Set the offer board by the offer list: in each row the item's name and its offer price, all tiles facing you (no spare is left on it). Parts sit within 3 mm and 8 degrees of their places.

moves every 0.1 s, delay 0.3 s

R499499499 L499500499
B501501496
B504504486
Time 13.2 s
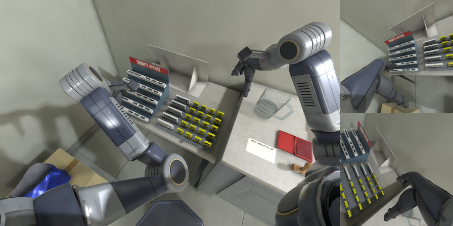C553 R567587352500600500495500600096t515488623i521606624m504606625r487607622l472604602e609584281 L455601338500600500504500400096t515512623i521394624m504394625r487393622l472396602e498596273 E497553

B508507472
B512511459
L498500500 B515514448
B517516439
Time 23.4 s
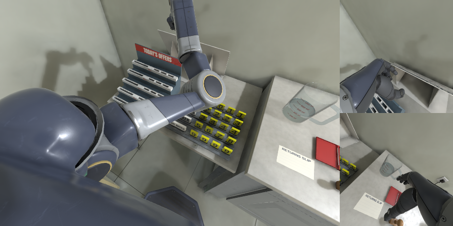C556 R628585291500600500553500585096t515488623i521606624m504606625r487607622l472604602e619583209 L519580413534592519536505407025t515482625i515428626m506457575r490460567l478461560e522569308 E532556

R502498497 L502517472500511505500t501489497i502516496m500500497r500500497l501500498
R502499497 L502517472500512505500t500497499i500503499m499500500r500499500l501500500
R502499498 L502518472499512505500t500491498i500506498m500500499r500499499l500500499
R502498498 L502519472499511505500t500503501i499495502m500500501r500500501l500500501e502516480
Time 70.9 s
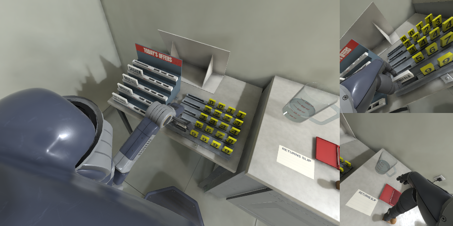C556 R636583286500600500553500585096t515488623i521606624m504606625r487607622l472604602e619582206 L509638337502600503452504412000t515462624i517442625m507457568r491460560l479460555e451627262 E532556

L479483544501500502500m500500497l500499498
L478488547m500499498r499499499l500499498
L477489548501500501500e543480543
L477489548501500501500
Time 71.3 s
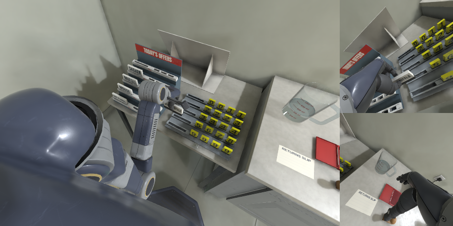C556 R636583286500600500553500585096t515488623i521606624m504606625r487607622l472604602e619582206 L502627353500600503452503412000t515462624i517442625m507457565r491459557l479459552e480625271 E532556

L477489548t502490497m500499499r500498499
L477489548502500502500
L477489547
L477489546
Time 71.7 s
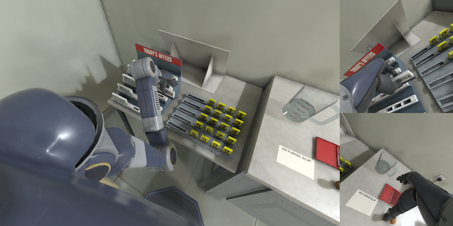C556 R636583286500600500553500585096t515488623i521606624m504606625r487607622l472604602e619582205 L493622374499600503452503412000t515462624i517442625m507455563r490458556l478458551e494616291 E532556

L476489546502500501500
L473490545502500502500e491474538
L471490544
L469489542502499501500
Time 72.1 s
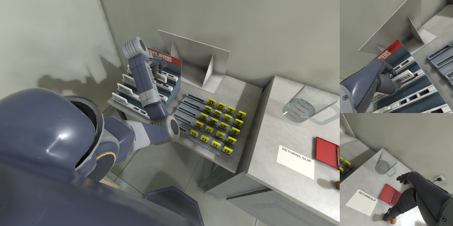C556 R636583286500600500553500585096t515488623i521606624m504606625r487607622l472604602e619582205 L483617394497600505452503412000t516462624i517442625m507455563r490457556l478458551e493606310 E532556

L467490539
L469492534
L472494529501500501500
L478498522
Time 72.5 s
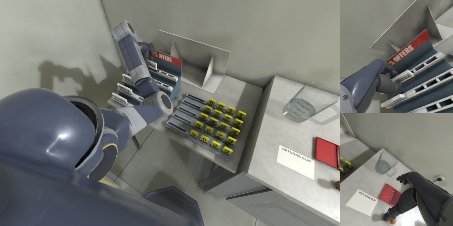C556 R636583286500600500553500585096t515488623i521606624m504606625r487607622l472604602e619583205 L469613413495600506452503412000t516462624i517442625m507455563r490457556l478458551e485594326 E532556

L484501516
L491505510
L496506505
L499505501
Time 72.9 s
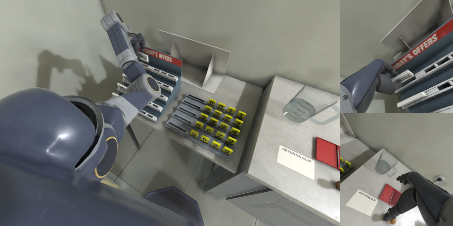C556 R636583286500600500553500585096t515488623i521606624m504606625r487607622l472604602e619583205 L459611423495600506452503412000t516462624i517442625m507455563r490457556l478458551e476585333 E532556

hold
hold
hold
L500505498503499500500
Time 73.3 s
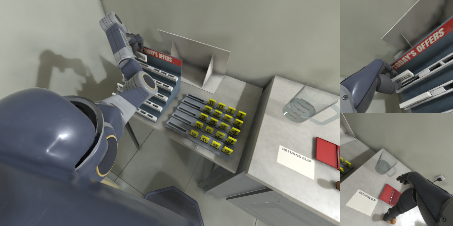C556 R636583286500600500553500585096t515488623i521606624m504606625r487607622l472604602e619582205 L458613425495600507452503412000t516462624i517442625m507455563r490457556l478458551e475585334 E532556

L499510498504499500500
L499510498
L499506498501500500500
L501504497
L503502497
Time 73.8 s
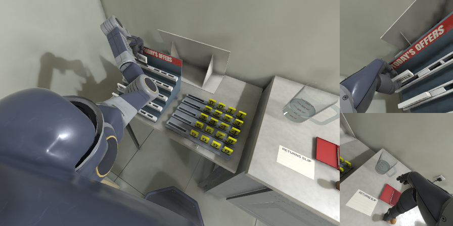C556 R636583286500600500553500585096t515488623i521606624m504606625r487607622l472604602e619582205 L458616425494599510453506412000t516462624i517442625m507455563r490457556l478458551e476589332 E532556

L503501497
L502501497499500499500
L500504499498500497500
L498506501497500495500
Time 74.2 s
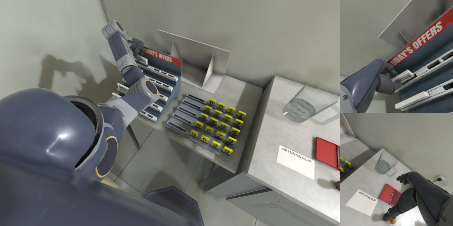C556 R636583286500600500553500585096t515488623i521606624m504606625r487607622l472604602e619582205 L459618424494599510453507412000t516462624i517442625m507455563r490457556l478458551e477590331 E532556

L497507501498500495500
L497506500499500496500e497495503
hold
hold
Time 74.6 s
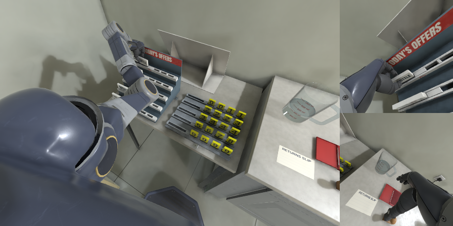C556 R636583286500600500553500585096t515488623i521606624m504606625r487607622l472604602e619582205 L459621424499600507453506412000t516462624i517442625m507455563r490457556l478458551e474589332 E532556

hold
hold
hold
Le494505499
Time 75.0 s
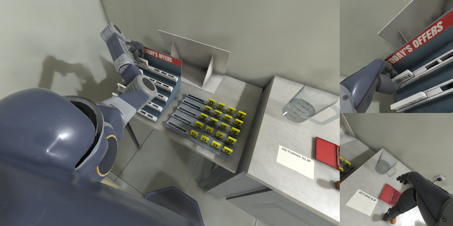C556 R636583286500600500553500585096t515488623i521606624m504606625r487607622l472604602e619583205 L458622425502600507454507412000t516462624i517442625m507455563r490457556l478458551e474588332 E532556

Le488509497
Le485510497
Le484509497
Le484509497
Le484508497
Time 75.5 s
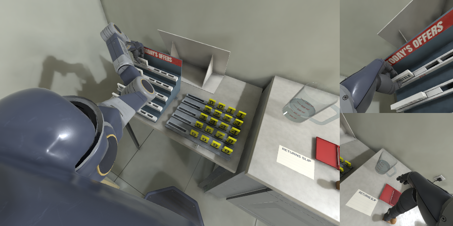C556 R636583286500600500553500585096t515488623i521606624m504606625r487607622l472604602e619583205 L458622425502600507453507412000t516462624i517442625m507455563r490457556l478458551e470591331 E532556

hold
hold
Le496500500
hold
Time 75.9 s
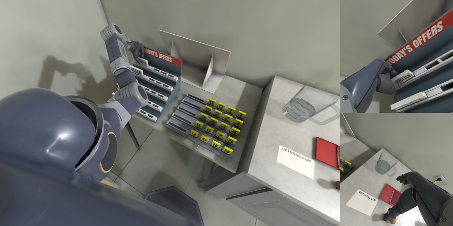C556 R636583286500600500553500585096t515488623i521606624m504606625r487607622l472604602e619582205 L458621425502600507453507412000t516462624i517442625m507455563r490457556l478458551e465594330 E532556

hold
hold
Lt501495498i500505498
Lt500501500i500501500
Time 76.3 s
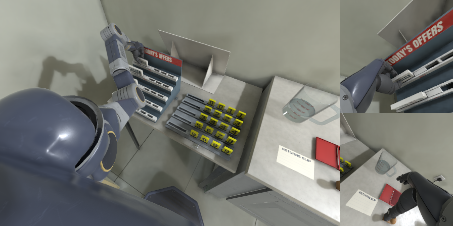C556 R636583286500600500553500585096t515488623i521606624m504606625r487607622l472604602e619583205 L458622425502600507454507412000t516462624i517442625m507455563r490457556l478458551e464594330 E532556

L499500499t500501500i500498500
L499498499t500502500i500497500
L499491499t500503500i500496500
L500482499500500500500t500506500i500495500m500500502r500501502l500501501
L501472498i499497500m500502506r500500504l501503503
L504465496t500504500m500502507r500501504l500501504
L515467488m500502505r500503504l500501503
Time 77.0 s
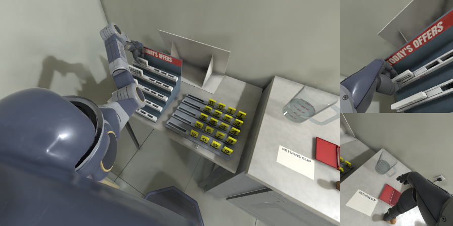C556 R636583286500600500553500585096t515488623i521606624m504606625r487607622l472604602e619583205 L458619424502600506453506412004t516466624i516438625m507455563r490457556l478458551e464593330 E532556

L527475478499500500500m500501504r500502504l500499504
L535493471m499500502r500501505
L539507468m499500502r500499503
L540514467m500500502r500500502l500500501
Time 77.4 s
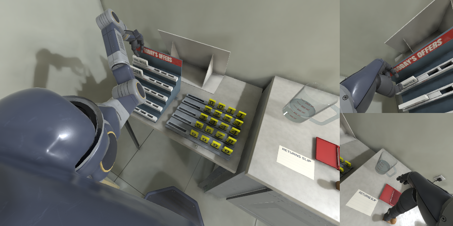C556 R636583286500600500553500585096t515488623i521606624m504606625r487607622l472604602e620583205 L463606421502600506454507412009t516471624i516436625m507457570r490460561l478460555e468592330 E532556

L540515468m500499502r500500501
L540516469499500500500l500501501
L540516469m500499501
L541515470
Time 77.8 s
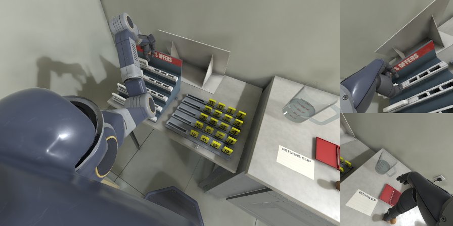C556 R636583286500600500553500585096t515488623i521606624m504606625r487607622l472604602e619583205 L480609408502600506454506412009t516471624i516436625m506458573r490460565l478460558e476604320 E532556

L542515471499501500500l501500501
L542515471
L542515472l501501501
L541515472499500500500
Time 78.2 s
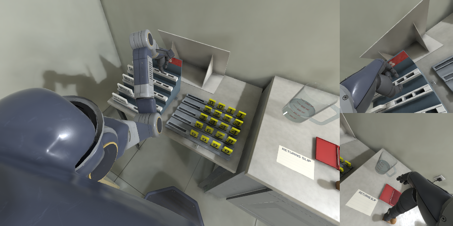C556 R636583286500600500553500585096t515488623i521606624m504606625r487607622l472604602e619583205 L498616395501600506454506412009t516471624i516436625m506457574r490460566l478460559e481613307 E532556

L541515472
L542514472
L542515472
L542515472499500499500
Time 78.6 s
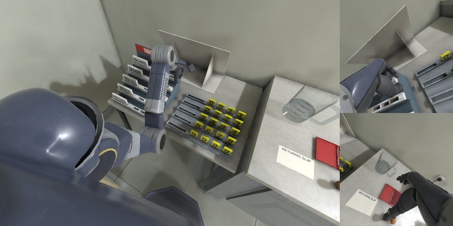C556 R636583286500600500553500585096t515488623i521606624m504606625r487607622l472604602e619583205 L516623382501600504453504412010t516471624i516436625m506457574r490460566l479461560e484618297 E532556

L541516472
L540517473
L538520474500501500500e507502487
L529526480
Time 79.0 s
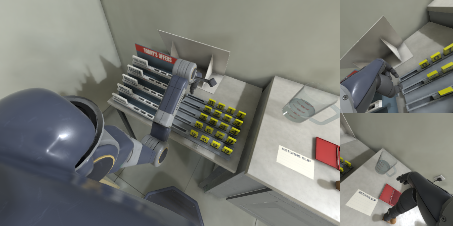C556 R636583286500600500553500585096t515488623i521606624m504606625r487607622l472604602e619583205 L535629370502600503453504412010t516471624i516436625m506457574r490460566l479461560e485620290 E532556

L518529487
L508527494
L502524497
L499518499
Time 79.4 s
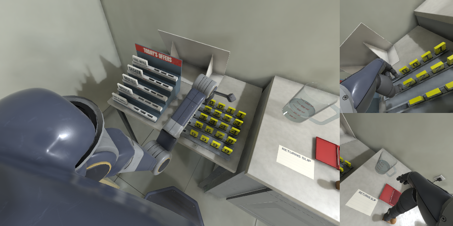C556 R636583286500600500553500585096t515488623i521606624m504606625r487607622l472604602e619583205 L550639361501600503453504412010t516471624i516436625m506457574r490460566l479461560e486621285 E532556

L499511500
L499505500
hold
hold
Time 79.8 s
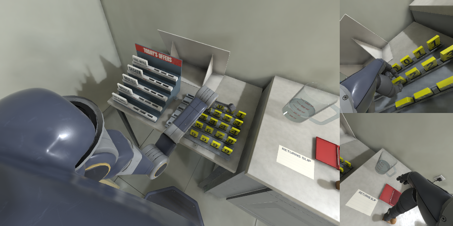C556 R636583286500600500553500585096t515488623i521606624m504606625r487607622l472604602e619582205 L551649360502600503452504412010t516471624i516436625m506457574r490460566l479461560e484623283 E532556

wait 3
L498499500
hold
L498499500
hold
hold
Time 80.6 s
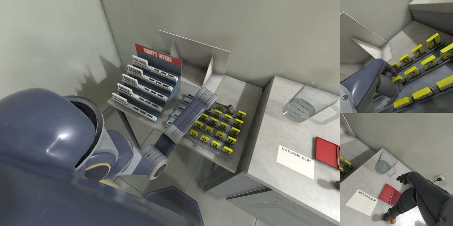C556 R636583286500600500553500585096t515488623i521606624m504606625r487607622l472604602e619583205 L551650360502600503452504412010t516471624i516436625m506457574r490460566l479461560e484623283 E532556

Lt500496500i500504500
hold
Lt499496500i500504500
Lt499497500i500504500
Lt499497500i500504500
Lt500497500i500504500
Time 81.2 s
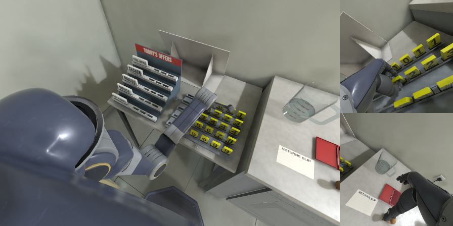C556 R636583286500600500553500585096t515488623i521606624m504606625r487607622l472604602e619583205 L551650360502600503452504412004t515467624i516439625m506457574r490460566l479461560e484623283 E532556

Lt500496500
Lt501497499i501503499l500500499
Lt501493498i501508497m500500498r500500498l500500498
Lt501490496i502511495m500500497r500500497l501500497
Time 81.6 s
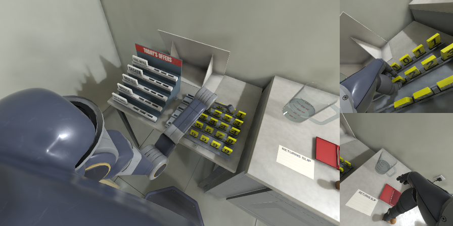C556 R636583286500600500553500585096t515488623i521606624m504606625r487607622l472604602e619583205 L551650360502600503452504412000t515465624i516442626m506457574r490460566l479461560e484623283 E532556

L499495500i502510496m500500497r500500497
L499485500t501489497i502510497m500500497r500500497l501500497
L495476499t501489497m500500497r500500497
L489472499m500500497r500500497l500500498
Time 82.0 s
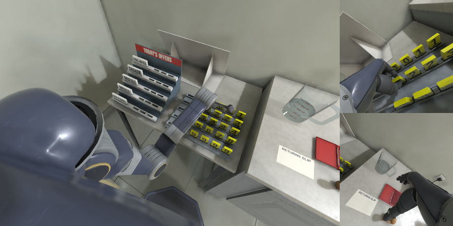C556 R636583286500600500553500585096t515488623i521606624m504606625r487607622l472604602e619583205 L551649360502600503452504412000t515464624i516444625m506456571r490460563l479461557e484623283 E532556

L476474499i501511496m500500497r500500497l500500498
L459482498
L447491496m500500497r500499498l500499498
L443496496
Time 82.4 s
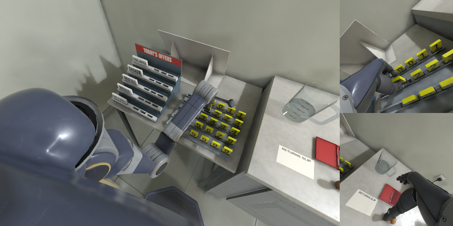C556 R636583286500600500553500585096t515488623i521606624m504606625r487607622l472604602e619583205 L546638360502600504452504412000t515463624i516443625m507456567r491460560l479461554e484622284 E532556

L443498496m500500497r499499498
L444498497
L445498497m500499498r499499499l500499499
L445499496
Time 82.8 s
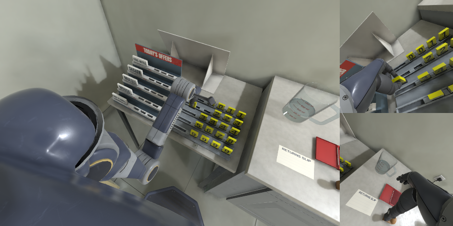C556 R636583286500600500553500585096t515488623i521606624m504606625r487607622l472604602e619583205 L523636358502600504452504412000t515464624i516444625m507456564r490459558l479460552e474626278 E532556

L444499497
L444498499r500498499l500499499
L444498501
L445499504
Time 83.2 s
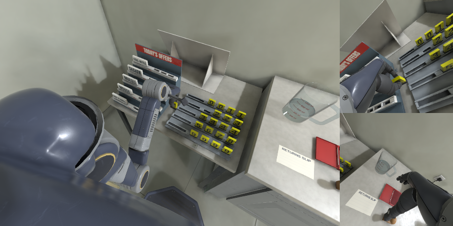C556 R636583286500600500553500585096t515488623i521606624m504606625r487607622l472604602e619583205 L499635357502600504452504412000t515464624i516444625m507455563r490459557l478459551e467627272 E532556

L445499507
L445498511
L450501512
L457506511
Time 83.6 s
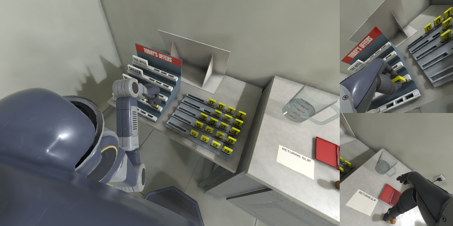C556 R636583286500600500553500585096t515488623i521606624m504606625r487607622l472604602e619583205 L476634359502600503452504412000t515464624i516444625m507455563r490457556l478458551e467627273 E532556

L467510509
L478515505
L488516502
L494513500
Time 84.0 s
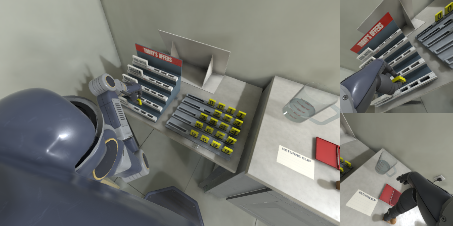C556 R636583286500600500553500585096t515488623i521606624m504606625r487607622l472604602e619583205 L457637364502600503452504412000t515464624i516444625m507455563r490457556l478458551e468626282 E532556

L498508500
hold
L500500499
hold
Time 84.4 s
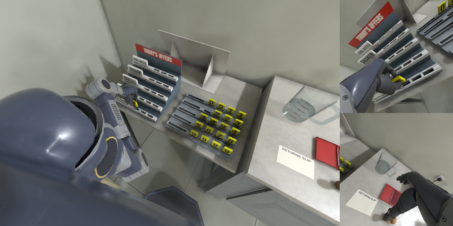C556 R636583286500600500553500585096t515488623i521606624m504606625r487607622l472604602e619583205 L454642365502600503452504412000t515464624i516444625m507455563r490457556l478458551e467626281 E532556

hold
hold
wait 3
L500504499500498500500
L501508499500497500500
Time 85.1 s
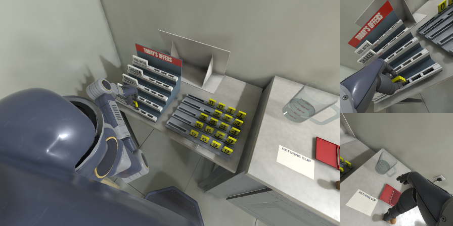C556 R636583286500600500553500585096t515488623i521606624m504606625r487607622l472604602e619583205 L454643365502600503452504412000t515464624i516444625m507455563r490457556l478458551e467626280 E532556

L500509499
L499508499
L499508500
L500508500
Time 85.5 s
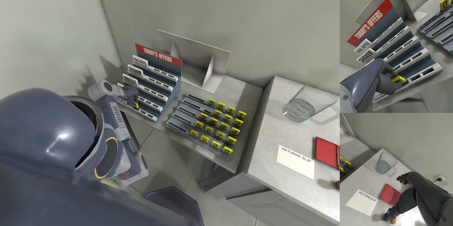C556 R636583286500600500553500585096t515488623i521606624m504606625r487607622l472604602e619583205 L454645364501600503455503411000t515464624i516444625m507455563r490457556l478458551e467627278 E532556

L500507499
L500505499
hold
hold
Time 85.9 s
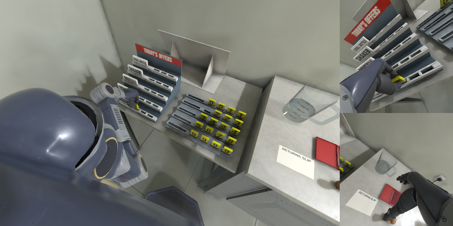C556 R636583286500600500553500585096t515488623i521606624m504606625r487607622l472604602e619583205 L454649364501600503455503411000t515464624i516444625m507455563r490457556l478458551e467627276 E532556

Lt501492497i501508497
L499500500t500497499i500503499
L499499500t500501500i500499500
L499497499t500502500i500498500
L499490499t500503500i499497500
L500482499t500504500i499496500
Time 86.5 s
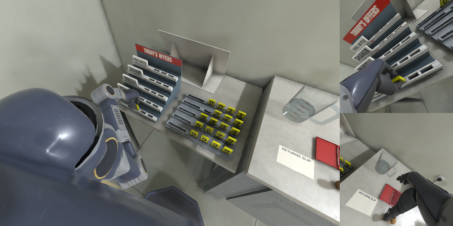C556 R636583286500600500553500585096t515488623i521606624m504606625r487607622l472604602e619583205 L454649365501600503455503411001t515465624i516443625m507455563r490457556l478458551e467627276 E532556

L504473498t500505500i499494500m500501505r500502504l500501504
L510467496m500501504r500501503l500501503
L525471492m500501507r500502506l501502506
L541479488r500501504l501501503
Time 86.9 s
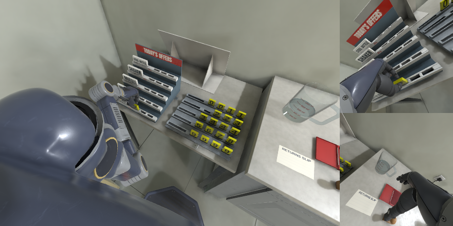C556 R636583286500600500553500585096t515488623i521606624m504606625r487607622l472604602e619583205 L455642364501600503455504411007t514469624i515438625m507456564r490458557l478459552e467627279 E532556

L550489485t501500500m499499504r500500504l500500503
L552497485m499499503r500500502l500500502
L553501486m500500502r500500502
L554501489m500500502r500500502l501500501
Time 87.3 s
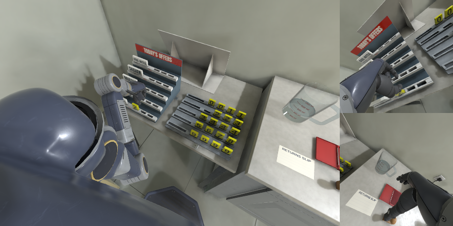C556 R636583286500600500553500585096t515488623i521606624m504606625r487607622l472604602e619582205 L471633360501600503455504411010t515471624i515435625m507456571r490459563l478460557e468627276 E532556

L554501492m500500502r500500502l501500501
L554501494r500501501
L555501497500501499500
L555501500
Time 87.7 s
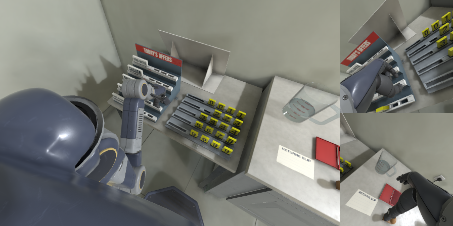C556 R636583286500600500553500585096t515488623i521606624m504606625r487607622l472604602e619583206 L495633355501600503455503411010t515471624i515435625m506456573r490459565l479460559e466628271 E532556

L555501502
L555501502e525495516
L554500502
L554500502
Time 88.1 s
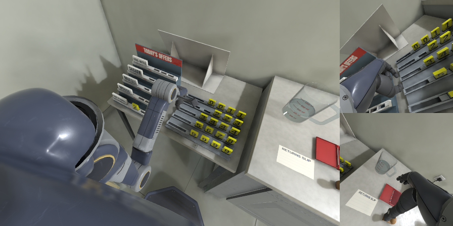C556 R636583286500600500553500585096t515488623i521606624m504606625r487607622l472604602e619582205 L519634355502600503454503411010t515471624i515435625m506456574r490460566l479461559e471627276 E532556

L554500503
L554501503
L554501503500501500500
L554500503
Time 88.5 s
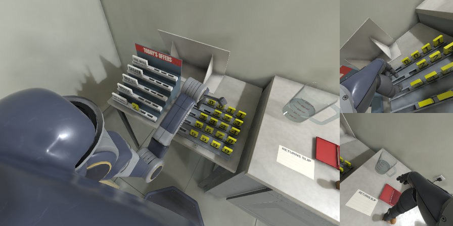C556 R636583286500600500553500585096t515488623i521606624m504606625r487607622l472604602e619582205 L543634356502600503454503411010t515471624i515435625m506456574r490460566l479461559e483623283 E532556

L554502503
L552505502
L541514502
L528522501
